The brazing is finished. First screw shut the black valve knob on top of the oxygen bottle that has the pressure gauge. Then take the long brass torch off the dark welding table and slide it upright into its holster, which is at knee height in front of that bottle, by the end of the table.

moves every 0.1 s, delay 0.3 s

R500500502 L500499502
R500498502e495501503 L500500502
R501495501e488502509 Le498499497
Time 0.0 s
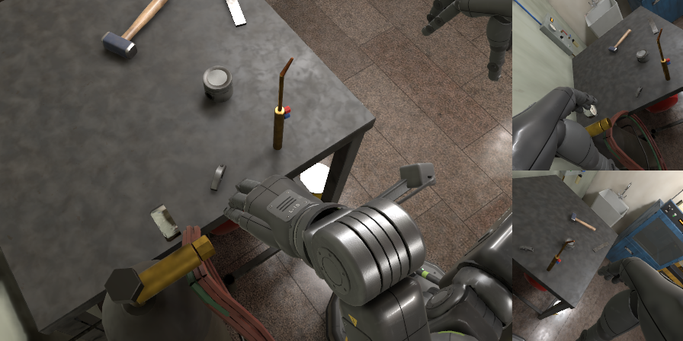C564 R573636368500600500432500574096t515488623i521606624m504606625r487607622l472604602e649628383 L507642300500600500568500426096t515512623i521394624m504394625r487393622l472396602e546649234

R501491501e483501513 Le498497494
R500487502e482497513 Le497495492
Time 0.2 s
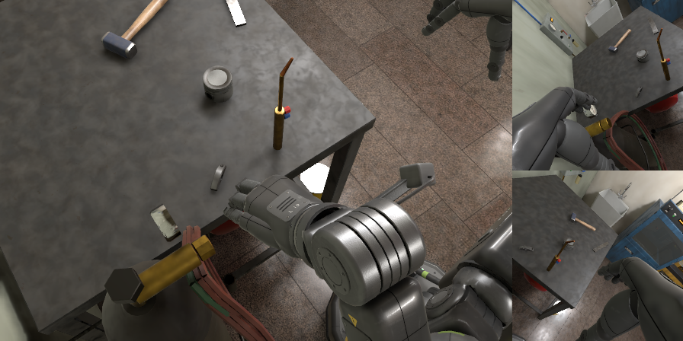C564 R573636368500600500432500574096t515488623i521606624m504606625r487607622l472604602e649628383 L507642300500600500568500426096t515512623i521394624m504394625r487393622l472396602e546649234

R500483503e485492509 Le496494490
R500481502e491486505 Le495494490
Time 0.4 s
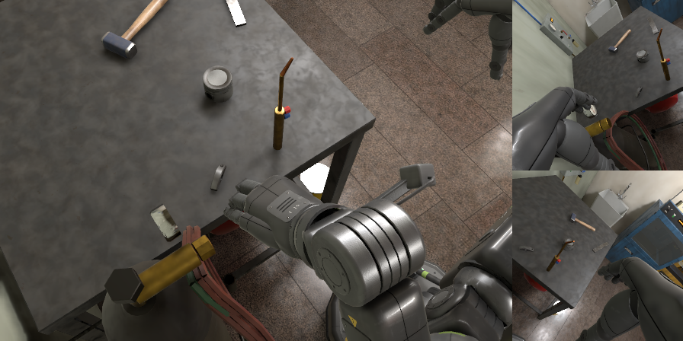C564 R573635367500600500432500574096t515488623i521606624m504606625r487607622l472604602e647629384 L507643300500600500568500426096t515512623i521394624m504394625r487393622l472396602e545649233

R500481502e496482501 Le495493490
R500480502e499480500 Le494493490
